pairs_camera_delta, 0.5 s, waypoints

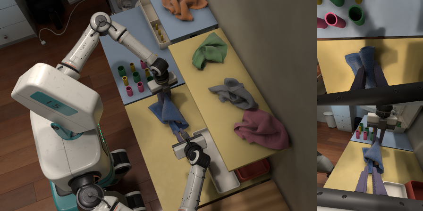R 89 119 1499, -24 -32 92, 92 -37 11, 13. L 36 -28 1672, 13 53 84, 89 -44 15, 21. Base. Camera 1515, -9 -47 -88

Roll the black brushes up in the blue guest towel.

R: position x=-14 y=-1 z=+10 rotation rx=+0.3 ry=+1.9 rz=+3.5 grip=+15 | L: position x=-7 y=+7 z=+5 rotation rx=-0.4 ry=+0.0 rz=+0.0 grip=-10 | base forward=+0 left=+0 turn_left=+0.0
